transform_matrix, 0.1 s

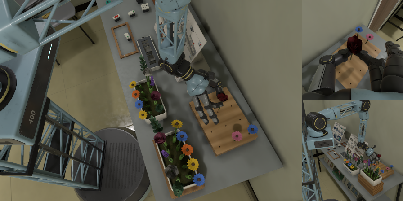R 701 165 176, 69 -38 -62, -46 -89 3, 0, tips 0 -13 175, 30 100 174, 0 10 177, -30 101 173. Camera 568 -251 1094, -16 42 -90, 99 4 -16
matrix: 0.560 -0.456 0.692 0.701 -0.259 -0.890 -0.376 0.165 0.787 0.032 -0.616 0.176; gripper: 0.000; thumb: 0.000 -0.013 0.175; index: 0.030 0.100 0.174; middle: 0.000 0.010 0.177; ring: -0.030 0.101 0.173

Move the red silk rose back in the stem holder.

matrix: 0.563 -0.448 0.695 0.700 -0.253 -0.894 -0.371 0.166 0.787 0.032 -0.616 0.168; thumb: 0.000 -0.010 0.174; middle: 0.000 0.005 0.176; ring: -0.030 0.100 0.174
